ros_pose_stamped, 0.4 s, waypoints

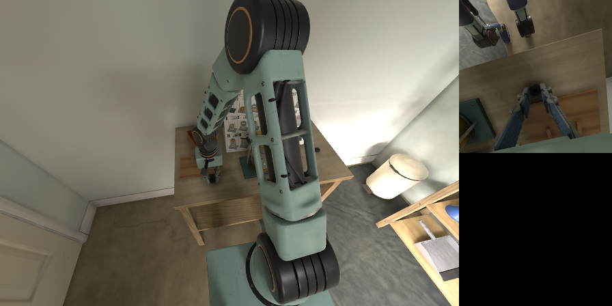R 416 126 27, 0 0 -100, -1 100 0, 25. Base. Head -10 50. Camera -4 122 691, 63 -11 -77, -17 -98 0
pose: {position: {x: 0.4157, y: 0.1263, z: 0.0269}, orientation: {x: 0.004, y: -1.000, z: 0.001, w: 0.001}}
gripper: {position: 0.0250}
base: {forward: 0.0000, left: 0.0000, turn_left: 0.000}
head: {pan: -0.174, tilt: 0.872}

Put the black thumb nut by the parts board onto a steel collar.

pose: {position: {x: 0.4189, y: 0.1153, z: 0.0932}, orientation: {x: 0.218, y: -0.976, z: 0.000, w: 0.003}}
gripper: {position: 0.0169}
base: {forward: -0.0001, left: 0.0000, turn_left: 0.000}
